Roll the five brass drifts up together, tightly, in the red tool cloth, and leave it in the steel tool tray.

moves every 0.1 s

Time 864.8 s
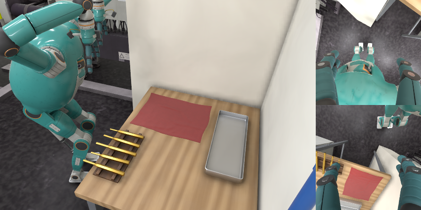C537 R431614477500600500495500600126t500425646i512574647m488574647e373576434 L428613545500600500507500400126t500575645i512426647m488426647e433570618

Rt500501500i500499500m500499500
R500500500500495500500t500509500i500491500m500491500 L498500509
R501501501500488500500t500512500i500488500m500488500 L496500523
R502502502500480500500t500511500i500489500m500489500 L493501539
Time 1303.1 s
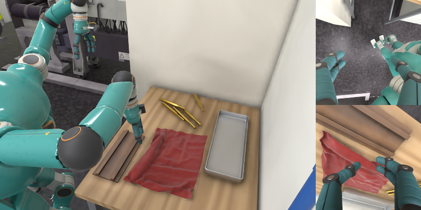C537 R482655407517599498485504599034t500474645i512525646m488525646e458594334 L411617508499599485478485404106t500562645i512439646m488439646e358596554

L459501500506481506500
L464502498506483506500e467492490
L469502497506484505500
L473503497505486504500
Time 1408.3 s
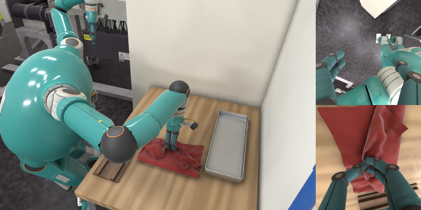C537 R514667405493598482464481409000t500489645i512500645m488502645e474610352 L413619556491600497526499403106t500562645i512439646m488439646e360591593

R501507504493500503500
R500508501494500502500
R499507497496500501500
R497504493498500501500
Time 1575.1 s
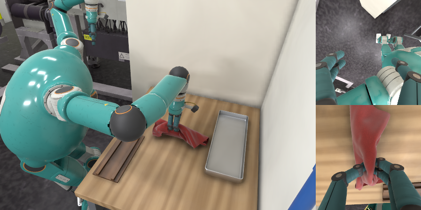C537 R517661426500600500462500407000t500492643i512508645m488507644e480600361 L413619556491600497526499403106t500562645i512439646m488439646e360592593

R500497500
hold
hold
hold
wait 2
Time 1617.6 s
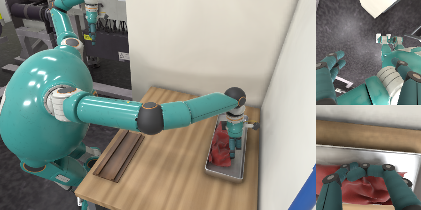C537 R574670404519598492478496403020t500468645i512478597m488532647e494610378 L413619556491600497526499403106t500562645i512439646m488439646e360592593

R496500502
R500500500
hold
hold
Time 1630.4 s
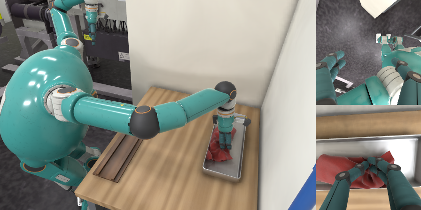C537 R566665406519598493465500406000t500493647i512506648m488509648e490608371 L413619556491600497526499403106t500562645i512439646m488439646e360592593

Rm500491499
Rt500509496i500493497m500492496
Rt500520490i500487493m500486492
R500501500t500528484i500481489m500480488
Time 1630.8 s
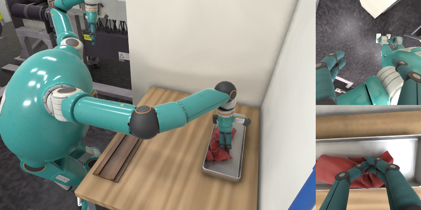C537 R566665406519598493465500406000t500493646i512504647m488507648e490608371 L413619556491600497526499403106t500562645i512439646m488439646e360592593

Rt500528483i500480489m500479488
hold
Rt500525485i500485492m500478489
hold
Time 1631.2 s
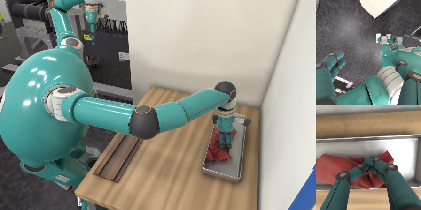C537 R566665406519598493465500406000t500495646i512499645m488508647e490608371 L413619556491600497526499403106t500562645i512439646m488439646e360592593

hold
hold
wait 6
R500499500
hold
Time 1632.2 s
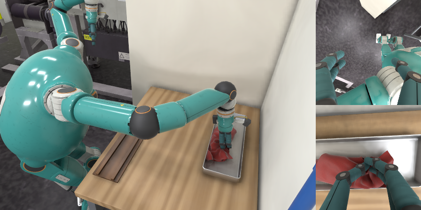C537 R566665406519598493465500406000t500495646i512499645m488508647e490608371 L413619556491600497526499403106t500562645i512439646m488439646e360592593

hold
hold
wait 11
R502499499500500499500
R505498498499500498500
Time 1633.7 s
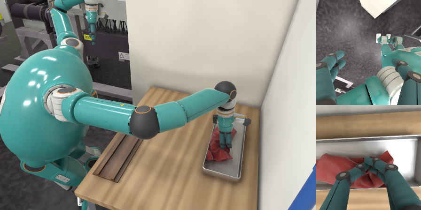C537 R566665406519598493465500406000t500495646i512499645m488508647e490608371 L413619556491600497526499403106t500562645i512439646m488439646e360592593

R507498497499500497500
R507498497499500497500
R507499496499500497500
R508500496499500497500
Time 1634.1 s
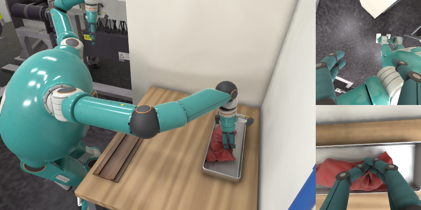C537 R569664404524597491465500406000t500495646i512499645m488508647e490608372 L413619556491600497526499403106t500562645i512439646m488439646e360592593

R509501496499500497500
R508501496499500497500
R507501497499500497500
R507501497499500498500
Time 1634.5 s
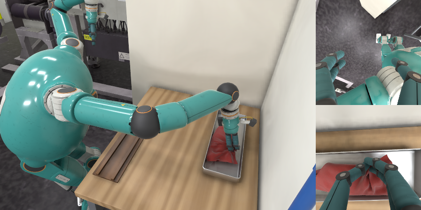C537 R573664403528595490465500406000t500495646i512499645m488508647e491609372 L413619556491600497526499403106t500562645i512439646m488439646e360592593

R504500498499500499500
hold
hold
hold
hold
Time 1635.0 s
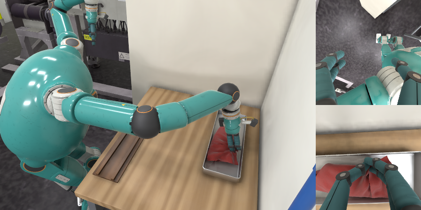C537 R574664402529595489465500406000t500495646i512499645m488507647e491609373 L413619556491600497526499403106t500562645i512439646m488439646e360592593

R500502500
R499503500
R499504500
R499504499
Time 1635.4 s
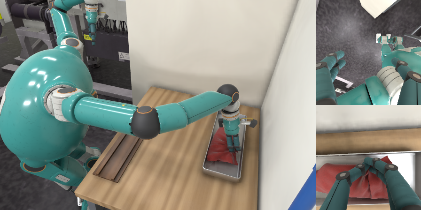C537 R574666402529595489465500406000t500495646i512499645m488508647e491609372 L413619556491600497526499403106t500562645i512439646m488439646e360592593

R499504499
R499503500
R499502500
hold
hold
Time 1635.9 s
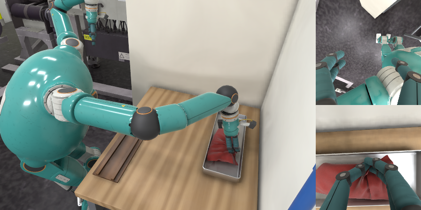C537 R573667402529595489465500406000t500495646i512499645m488508647e491610372 L413619556491600497526499403106t500562645i512439646m488439646e360592593

hold
Rt500521488i500490494m500482491
R500500499t500502496i500507500m500499497
Rt500483499i500523501m500518499
R499500498t500477500i500530502m500519499
Rt500473501i500530502m500525500
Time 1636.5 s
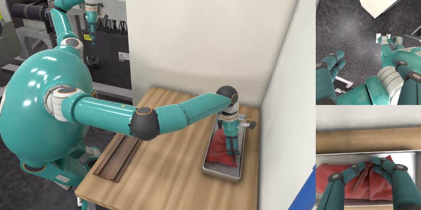C537 R573667402529595489465500406016t500484645i512515646m488518646e491609371 L413619556491600497526499403106t500562645i512439646m488439646e360592593

Rt500482501i500521500
R500500499t500491500i500509500m500508500
R500499499i500502500
R499499499m500499500
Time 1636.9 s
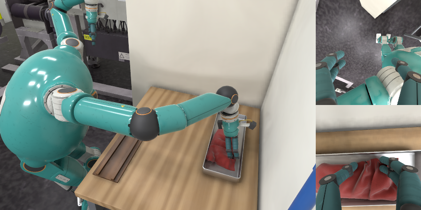C537 R573666401529595489465500406049t500467645i512533647m488533646e490609371 L413619556491600497526499403106t500562645i512439646m488439646e360592593

R499499499
R500498499i500499500
R500498500
R500497501
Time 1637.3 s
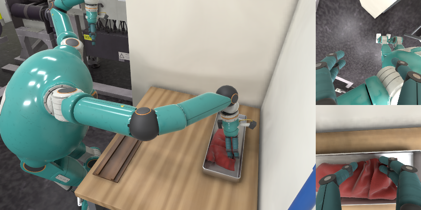C537 R573666401529595489465500406049t500467645i512532647m488532646e490609371 L413619556491600497526499403106t500562645i512439646m488439646e360592593

R500496500
R500490500
R500483502
R498476505501500501500
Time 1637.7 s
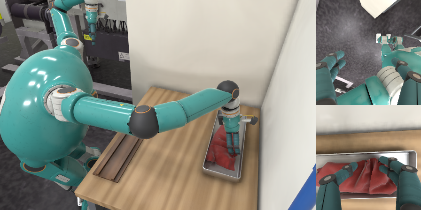C537 R573660402529595489465500406049t500467645i512532647m488532646e490608371 L413619556491600497526499403106t500562645i512439646m488439646e360592593

R496473508501500503500e501487508
R495473512501500504500
R493475515502500505500
R493479514502500505500
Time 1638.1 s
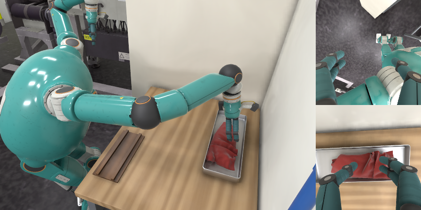C537 R570648407523597492465500406049t500467645i512532647m488532646e491603376 L413619556491600497526499403106t500562645i512439646m488439646e360592593

R494484511501500504500
R497491507501500503500
hold
hold
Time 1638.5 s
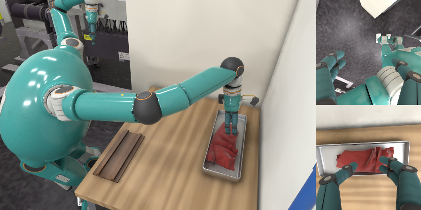C537 R569645410519598493465500406049t500467645i512532647m488532646e492601379 L413619556491600497526499403106t500562645i512439646m488439646e360592593

hold
Ri500491501
Ri500483496
Ri500483496
Ri500484495
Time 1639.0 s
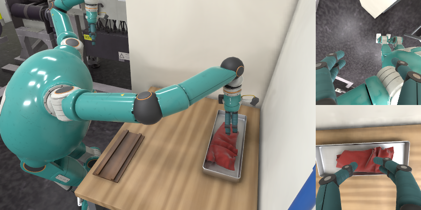C537 R569645410519598493465500406042t500467645i512519644m488532646e492601379 L413619556491600497526499403106t500562645i512439646m488439646e360592593

Ri500484494
Ri500485493
Ri500485492
Ri500486491
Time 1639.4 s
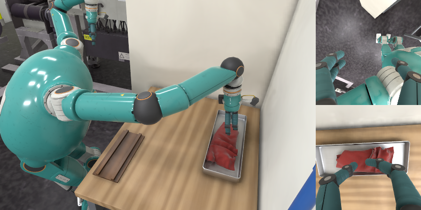C537 R569645410519598493465500406032t500467645i512500636m488532646e492601379 L413619556491600497526499403106t500562645i512439646m488439646e360592593

Ri500487491
Ri500487490
Ri500488489
Ri500489489
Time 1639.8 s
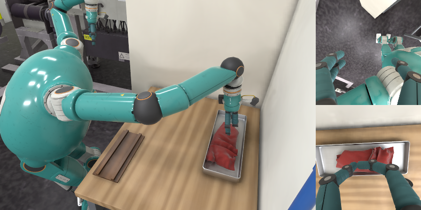C537 R569645410519598493465500406025t500467645i512485624m488532646e492601379 L413619556491600497526499403106t500562645i512439646m488439646e360592593

R500501499i500491489
R501506494499498500500i500494491
R503513488499496500500i500497493
R505518483499495501500i500499494
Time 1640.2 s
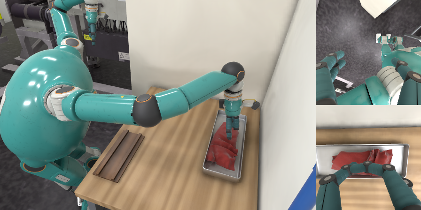C537 R570649406519598493469499405021t500467645i512478613m488532646e492602377 L413619556491600497526499403106t500562645i512439646m488439646e360592593

R506521481499495501500i500499494
R506522482498494500500i500500494
R505522483498494500500i500500494
R504520487499496501500i500500494
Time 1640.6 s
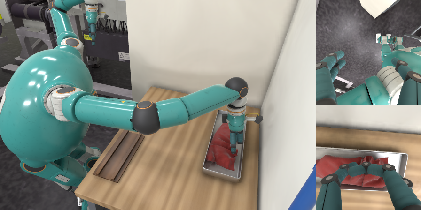C537 R572659398519598492477496403021t500466645i512477606m488532646e492606375 L413619556491600497526499403106t500562645i512439646m488439646e360592593

R502517492i500500494
R501515496500499500500i500500494
R501512498i500501494
R500511500
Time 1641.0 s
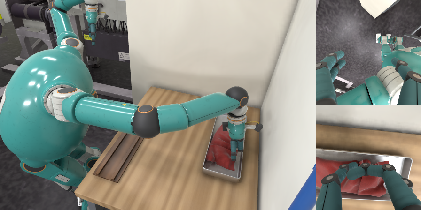C537 R572665396519598492478496402022t500466645i512478599m488532646e492609374 L413619556491600497526499403106t500562645i512439646m488439646e360592593

R500510501
R500510500
R499509500
R498506501
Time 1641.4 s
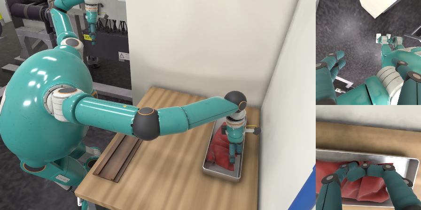C537 R572669397519598492478496402022t500466645i512478597m488532646e492611373 L413619556491600497526499403106t500562645i512439646m488439646e360592593

R497504501
hold
hold
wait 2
Rm500517500
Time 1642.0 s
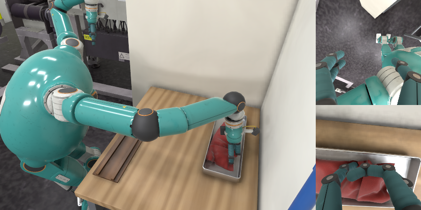C537 R572670397519598492478497402022t500467645i512478597m488532646e491611372 L413619556491600497526499403106t500562645i512439646m488439646e360592593

R500501500
Rm500516500
Rm500508500
hold
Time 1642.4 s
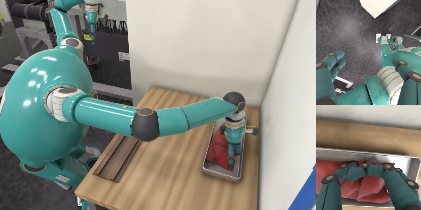C537 R571670397519598492478497402030t500467645i512478597m488549647e491611372 L413619556491600497526499403106t500562645i512439646m488439646e360592593

hold
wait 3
R501498499
R503494499
R504488500
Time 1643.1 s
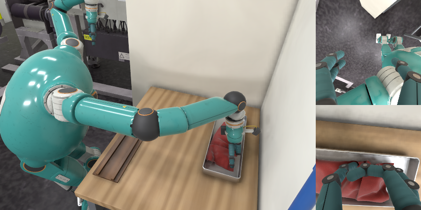C537 R572669397519598492478496403031t500466645i512478597m488550647e492611373 L413619556491600497526499403106t500562645i512439646m488439646e360592593

R503483500
R501476501
R500471504
R497471511
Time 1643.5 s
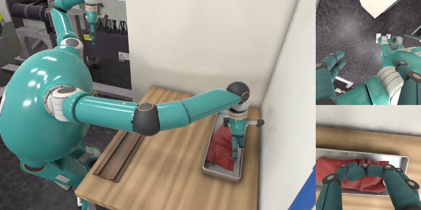C537 R573658397519598492478497402031t500466645i512478597m488550647e492607375 L413619556491600497526499403106t500562645i512439646m488439646e360592593

R493474517
R491477521
R491479522e499488506
R492482519e499487506
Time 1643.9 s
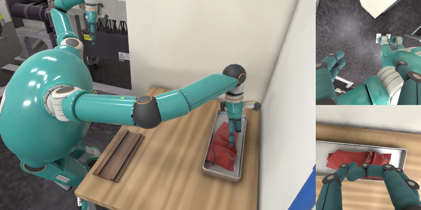C537 R569648406519598492478496402031t500466645i512478597m488550647e492602377 L413619556491600497526499403106t500562645i512439646m488439646e360592593

R493485515e500492505
R496492508
R499499502
hold
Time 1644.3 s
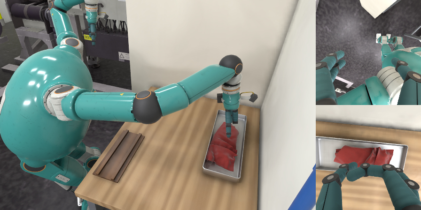C537 R567644410519598492478496403031t500466645i512478597m488550647e492600379 L413619556491600497526499403106t500562645i512439646m488439646e360591593

hold
R502509499
R503519499500501500500
R505527498500502500500
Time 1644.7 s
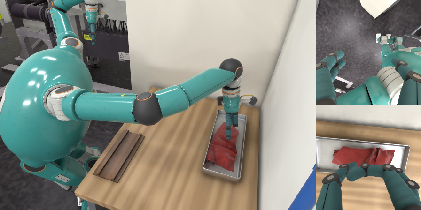C537 R568648410519598492478496403031t500466645i512478597m488550647e492602378 L413619556491600497526499403106t500562645i512439646m488439646e360591593

R505530498
R504528498500501500500
R503524499500501499500
R502520500
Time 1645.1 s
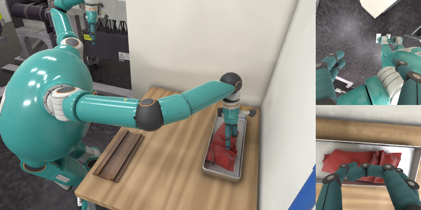C537 R570660409519598491475496403031t500466645i512478597m488550647e493607378 L413619556491600497526499403106t500562645i512439646m488439646e360591593

R501515500500501500500
R501511500
R501508500
R500505500
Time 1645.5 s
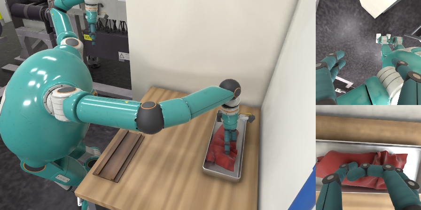C537 R570666409519598491475496403031t500466645i512478597m488550647e494609378 L413619556491600497526499403106t500562645i512439646m488439646e360591593

hold
hold
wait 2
R500502499
R499503500
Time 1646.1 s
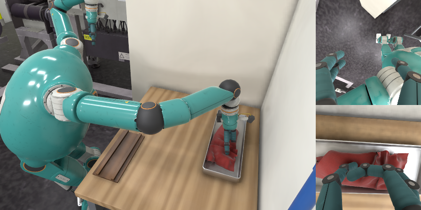C537 R570666409519598491475496403031t500467645i512478597m488551647e494609377 L413619556491600497526499403106t500562645i512439646m488439646e360591593

R496502501
R494502502
R494502502
R493502502
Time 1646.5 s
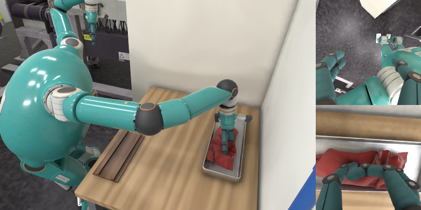C537 R568666410519598491475496403031t500467645i512478597m488551647e493609376 L413619556491600497526499403106t500562645i512439646m488439646e360591593

R493502503
R493502503
R493503502
R495503501
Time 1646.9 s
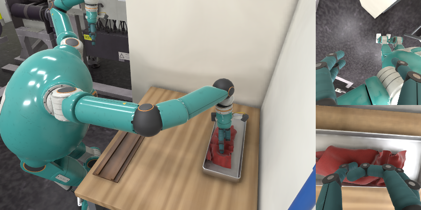C537 R565666411519598491475496403031t500467645i512478597m488552647e492609374 L413619556491600497526499403106t500562645i512439646m488439646e360591593

R498502500
hold
hold
hold
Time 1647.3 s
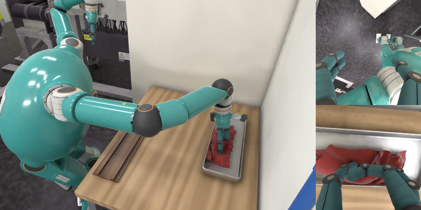C537 R565666411519598491475496403031t500467645i512478597m488552647e492609374 L413619556491600497526499403106t500562645i512439646m488439646e360591593

R500494500t500476499i500537542m500502500
R500485500t500472497i500575549
R499475500t500479498
R498469500t500493500i500552514
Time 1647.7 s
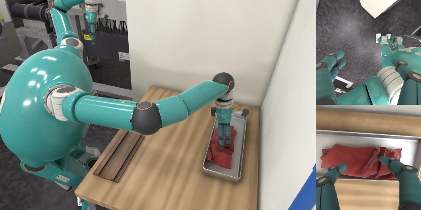C537 R564658411519598491475496403088t500442644i512541647m488553647e491607374 L413619556491600497526499403106t500562645i512439646m488439646e360591593

R497465501t500502502
R495465502
R493465503t500503500
R493467503
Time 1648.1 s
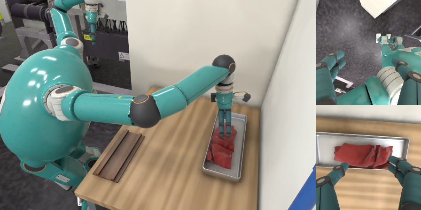C537 R562643412519598491475496403091t500445646i512553647m488553647e491601375 L413619556491600497526499403106t500562645i512439646m488439646e360591593

R494472503t500501500
R495480503
R498490501
R500497500
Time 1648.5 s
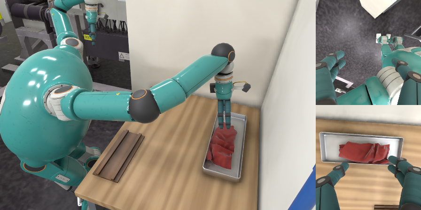C537 R561635413519598491475496403090t500446646i512553647m488553647e490598376 L413619556491600497526499403106t500562645i512439646m488439646e360591593

hold
hold
hold
hold
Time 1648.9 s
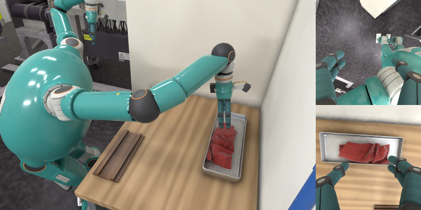C537 R561635413519598491475496403090t500446646i512553647m488553647e490598376 L413619556491600497526499403106t500562645i512439646m488439646e360591593

hold
hold
hold
